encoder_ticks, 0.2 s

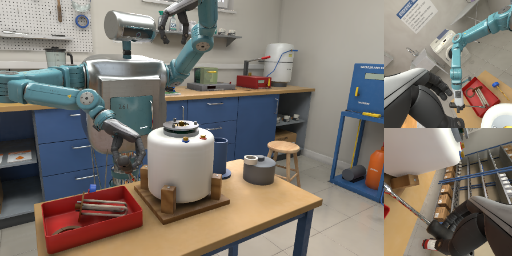R joints 98 50 -96 104 57 -39 -6, 616 -182 935, 51 -19 -84, 42 91 5, 23, tips 15 26 124, 21 63 126, 4 66 125. L joints 133 6 -74 38 126 -100 -39, 505 24 1293, 0 0 -100, 1 100 0, 48, tips 15 -15 124, 21 -77 126, 5 -79 125. Torso joints 247. Base. Camera 1330 -409 1243, -82 51 -26, 52 85 3
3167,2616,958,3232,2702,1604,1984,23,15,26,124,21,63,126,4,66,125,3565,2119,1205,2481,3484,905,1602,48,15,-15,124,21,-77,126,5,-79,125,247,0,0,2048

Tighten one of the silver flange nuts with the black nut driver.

3218,2649,948,3280,2832,1684,1747,8,18,55,114,20,43,118,5,56,122,3565,2118,1205,2480,3485,904,1605,45,15,-19,124,21,-74,125,5,-77,125,247,0,0,2048
